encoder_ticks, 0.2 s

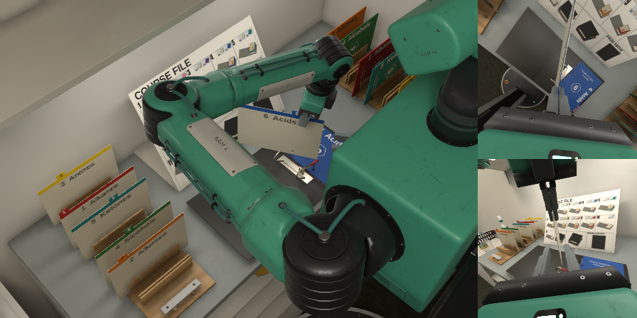R joints 41 67 -121 132 -83 -67 -61, 337 -201 1037, 87 48 -10, 48 -88 1, 28. L joints 83 -7 -99 98 75 -91 -45, 417 -159 1090, 16 10 -98, 48 -87 -1, 0. Torso joints 835. Base. Camera -86 574 2086, 42 -43 -79, -72 -70 0
2517,2807,669,3552,1101,1289,1355,28,2994,1969,921,3162,2899,1017,1539,0,835,0,0,2048

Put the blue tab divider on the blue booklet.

2517,2809,668,3552,1100,1289,1358,28,2993,1969,921,3162,2897,1018,1539,0,835,0,0,2048
